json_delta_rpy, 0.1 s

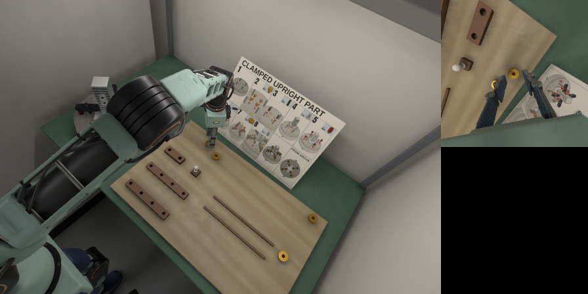R 651 12 61, 0 0 -100, 69 72 0, 45. Base. Camera 203 -291 821, 48 27 -83, 64 -76 12

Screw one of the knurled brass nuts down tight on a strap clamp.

{"arm": {"position": {"x": -2.0, "y": 0.0, "z": -5.0}}}
